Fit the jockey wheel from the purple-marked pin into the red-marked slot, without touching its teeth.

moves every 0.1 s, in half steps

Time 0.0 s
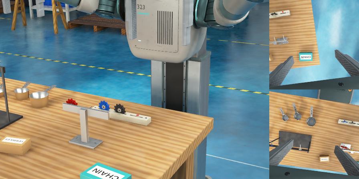C521 R404565600500600500587500451128e371536669 L506564505500600500588500452128e573534543

R501498501 L501498501500500500485
L497500506500496500500
L491502513500488500484e495486506
L477508525500476500500e493474510
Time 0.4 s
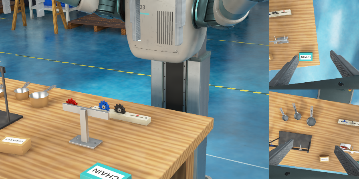C521 R404565600500600500587500451128e371536668 L505565506500600500590500456098e573533543

L462510536500464500484e488462516
R502498504 L444518552500458500500e478456521
L428524564499456501485e467460518
L417532573499456501500e455476513
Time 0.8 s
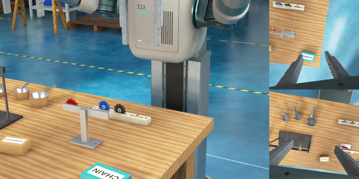C521 R404565600500600500587500451128e371536669 L494569515501600500598499480067e571525547

L413536578501454501485e447490508
L412540579501454501500
L412542579501454501484
L413544578501456501500
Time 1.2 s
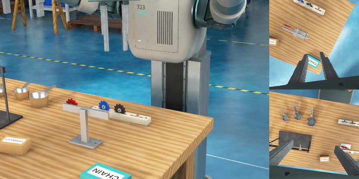C521 R404565600500600500587500452128e371536668 L478576529501600500600499509036e561523548

L414546576500456503485
L416550575499454501500e428502513
L417556573499454501497e424502515
L418562572501454501500e424508515
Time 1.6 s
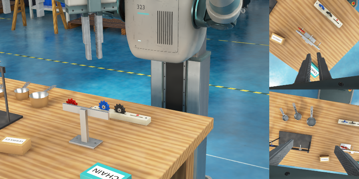C521 R404565600500600500587500452128e371536669 L462586542501600499593500536018e548523551

L422568570501456501500
L428574564500456503500
L436582558500454503500
L448584548500454503500
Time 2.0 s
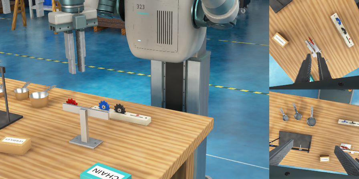C521 R404565601500600500587500451128e371536669 L449600553500600500579500561018e536526553

L461584537501454501500
L474574525499456501500
L485564516499456501500e472520504
L495548509499460501500e485514502
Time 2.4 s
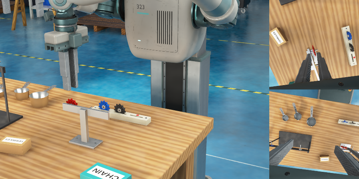C521 R404565600500600500587500452128e371536668 L444614557501600499559500581018e528531554

L499530504501468501500e490510502
L501516501501478501500
hold
hold
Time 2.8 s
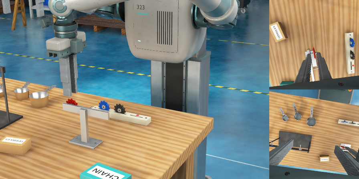C521 R404565600500600500587500451128e372536668 L444617557500600500548500588018e527531554

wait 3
L504498501
L507496501
hold
hold
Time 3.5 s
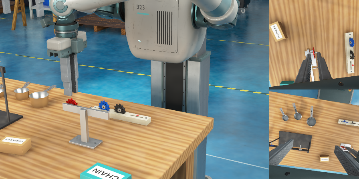C521 R404565600500600500587500451128e372536668 L444617557500600500548500587018e528531554

hold
L504504501
L503510500
L503520500
L503524500
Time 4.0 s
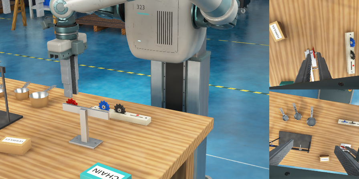C521 R404565600500600500587500452128e372536668 L444618557500600500548500588018e528532554

L503524503
L503520503
L501514501
L503508500
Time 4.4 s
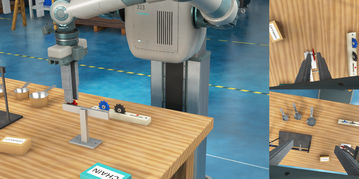C521 R404565600500600500587500452128e372536668 L444623557500600500548500587018e527534553

hold
hold
L504498501499500501482
hold
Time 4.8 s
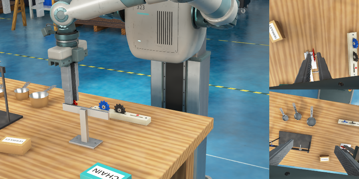C521 R404565600500600500587500452128e372536668 L444623557500600500548500587009e527534553

hold
L501498501
hold
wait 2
L506498508
